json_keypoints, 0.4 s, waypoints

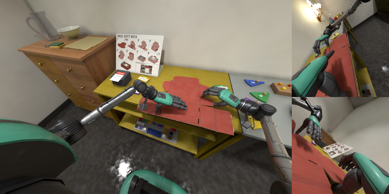R 641 -129 760, 33 65 -68, 21 65 73, 52, tips 15 13 124, 21 80 125, 4 80 125, -13 81 122, -27 83 109. L 483 74 756, 5 -13 -99, -30 94 -14, 96, tips 15 12 123, 27 -146 94, 4 -153 102, -17 -146 97, -39 -125 83. Base. Camera 169 33 1222, 60 30 -74, 37 -92 -8
{"right": {"points": [601.7, -207.5, 842.0, 633.2, -152.5, 733.9, 648.5, -105.4, 786.5], "thumb": [15.3, 12.9, 124.3], "index": [21.0, 80.2, 125.3], "middle": [4.4, 80.0, 125.1], "ring": [-12.6, 81.2, 121.7], "little": [-27.3, 82.9, 108.9]}, "left": {"points": [477.0, 89.7, 874.9, 465.2, 128.8, 748.0, 500.5, 19.5, 764.1], "thumb": [15.0, 12.4, 122.9], "index": [27.1, -146.3, 93.7], "middle": [3.9, -152.9, 102.1], "ring": [-17.3, -145.5, 97.2], "little": [-39.2, -125.2, 82.8]}, "base": [0.0, 0.0, 0.000]}

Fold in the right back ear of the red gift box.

{"right": {"points": [601.7, -207.5, 842.0, 633.2, -152.4, 733.9, 648.5, -105.4, 786.4], "thumb": [15.3, 13.6, 124.2], "index": [21.0, 80.8, 125.3], "middle": [4.3, 80.7, 125.1], "little": [-27.6, 83.4, 108.9]}, "left": {"points": [509.0, 80.7, 868.9, 502.7, 144.8, 752.3, 516.4, 29.8, 745.9], "thumb": [15.0, 12.0, 123.1], "index": [27.1, -146.6, 93.3], "middle": [3.8, -152.5, 102.3], "ring": [-17.2, -145.5, 97.2], "little": [-39.5, -125.7, 81.9]}, "base": [-0.1, 0.1, 0.000]}
